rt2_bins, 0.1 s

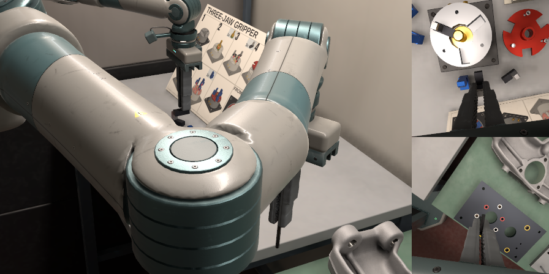R 349 -492 238, 0 0 -100, 29 -96 0, 4. L 621 149 99, 1 0 -100, 21 98 0, 11. Base. Camera -148 -961 735, 53 70 -48, 80 -60 1

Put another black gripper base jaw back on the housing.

0 128 128 128 128 128 128 255 117 126 135 128 128 128 255 128 128 128
